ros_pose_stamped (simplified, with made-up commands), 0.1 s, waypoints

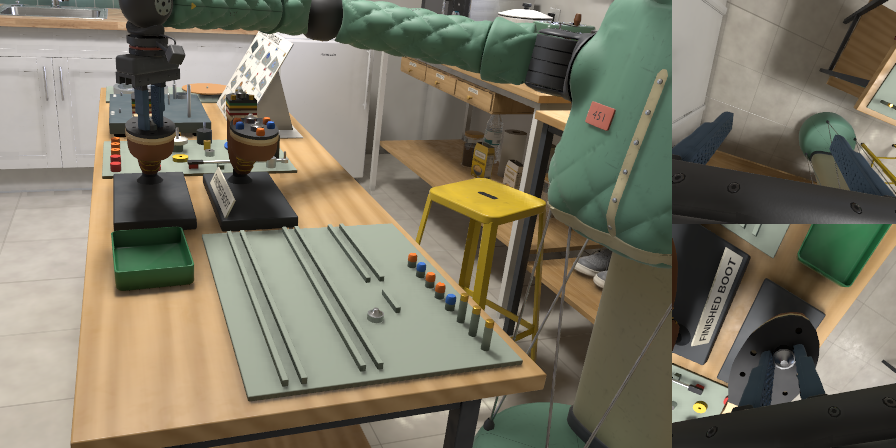R 900 -396 996, 0 0 -100, 83 56 0, 24. L 564 563 1156, 0 0 -100, 0 -100 0, 110. Base. Camera 1142 788 1306, -44 -81 -39, -89 45 7
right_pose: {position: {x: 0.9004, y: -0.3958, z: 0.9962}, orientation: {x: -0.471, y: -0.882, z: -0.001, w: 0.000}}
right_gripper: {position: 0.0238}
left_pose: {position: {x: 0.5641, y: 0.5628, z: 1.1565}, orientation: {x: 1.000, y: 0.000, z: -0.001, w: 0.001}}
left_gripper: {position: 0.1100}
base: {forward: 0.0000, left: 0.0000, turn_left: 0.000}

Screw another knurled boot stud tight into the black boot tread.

right_pose: {position: {x: 0.9002, y: -0.3960, z: 0.9959}, orientation: {x: -0.752, y: -0.659, z: 0.000, w: 0.000}}
right_gripper: {position: 0.0133}
left_pose: {position: {x: 0.5640, y: 0.5629, z: 1.1563}, orientation: {x: 1.000, y: 0.000, z: 0.000, w: 0.000}}
base: {forward: -0.0001, left: 0.0002, turn_left: 0.000}
